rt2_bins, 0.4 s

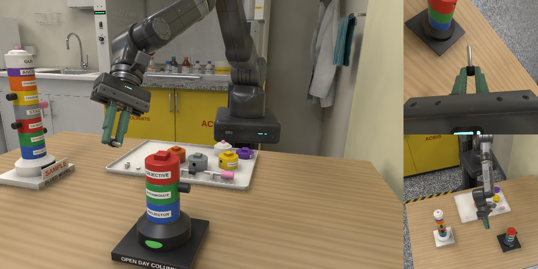R 742 -303 156, 61 -3 -79, 53 -72 44, 14. Base. Camera 1275 -80 331, -95 -8 -28, -9 100 1

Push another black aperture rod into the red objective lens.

0 151 131 131 108 127 183 255 128 128 128
